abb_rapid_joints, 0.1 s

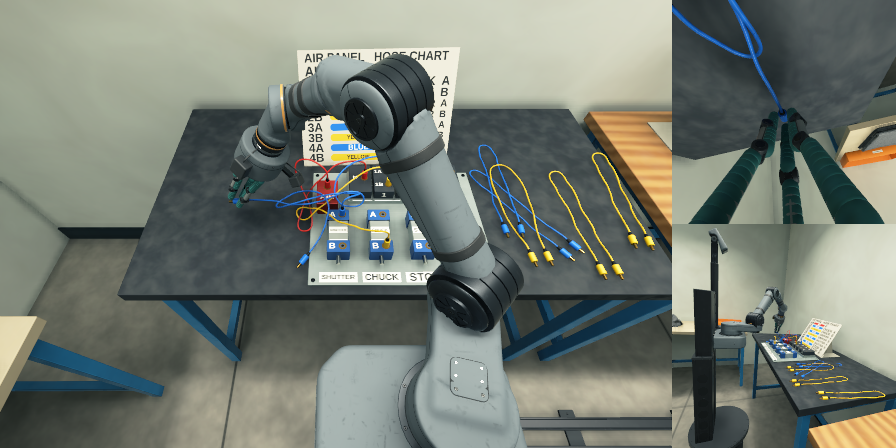R joints 13 -57 38 89 26 41 -108, 515 403 84, 3 51 -86, -90 -36 -24, 16. Torso joints 716. Base. Head 0 55. Camera 13 168 689, 57 0 -82, 0 -100 0
MoveAbsJ [12.9,-57.4,37.6,89.3,25.8,40.7,-107.9], vmax, fine, tool0;
g_MoveTo 16.3;
Set_torso [716.2];
Set_base [0.0,0.0,0.0];
Set_head [-0.1,55.0];

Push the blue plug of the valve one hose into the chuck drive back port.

MoveAbsJ [-2.8,-43.1,31.9,80.0,-2.4,62.0,-89.1], vmax, fine, tool0;
g_MoveTo 0.0;
